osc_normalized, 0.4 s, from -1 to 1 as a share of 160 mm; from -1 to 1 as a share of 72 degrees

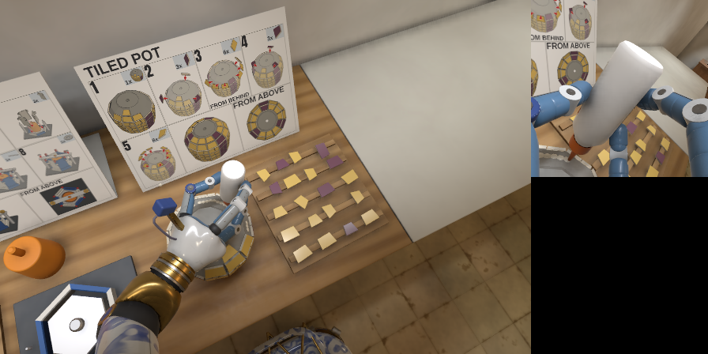R 537 -24 213, 53 -83 -16, -85 -53 -1, 41, tips 0 -36 146, 19 13 145, -23 12 145. Base. Camera 351 42 713, 34 -22 -91, -44 -89 5

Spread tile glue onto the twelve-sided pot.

[-0.084, -0.023, -0.009, 0.000, 0.000, 0.000, 0.64, 0.000, 0.000, 0.000, 0.000, 0.000, 0.000, 0.000, 0.000, 0.000, 0.000, 0.000, 0.000]
